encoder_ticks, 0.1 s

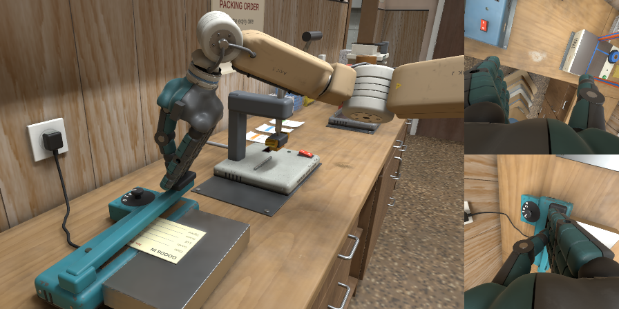R joints 25 70 86 -124 92 31, 554 -629 163, 34 -22 -92, -79 45 -40, 0, tips 0 12 181, 43 23 197, 14 23 197, -14 24 197, -43 23 197. L joints 45 130 131 -51 89 17, 305 343 430, 33 13 -93, 87 -44 25, 156, tips 0 97 180, 43 -93 183, 14 -93 183, -14 -93 183, -43 -93 183. Torso joints 507. Camera 589 34 433, -23 -90 -37, -97 24 2
2334,2840,3028,633,3093,2402,0,0,12,181,43,23,197,14,23,197,-14,24,197,-43,23,197,2556,3529,3537,1470,3059,2246,156,0,97,180,43,-93,183,14,-93,183,-14,-93,183,-43,-93,183,507

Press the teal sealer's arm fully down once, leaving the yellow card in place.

2382,2846,3027,638,3135,2405,0,0,43,157,43,19,196,14,16,196,-14,16,196,-43,17,196,2559,3529,3538,1472,3059,2246,156,0,97,180,43,-93,183,14,-93,183,-14,-93,183,-43,-93,183,507
